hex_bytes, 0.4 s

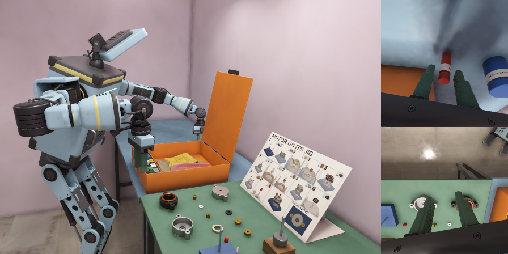R -154 397 850, 0 100 -1, -56 0 83, 36. L 104 592 1636, 8 91 -40, 98 0 20, 33. Base. Camera 642, 1 28 96, 100 -5 0

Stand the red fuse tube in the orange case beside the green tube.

800800800800800800AC57FF7F5802800800800FF5800800800
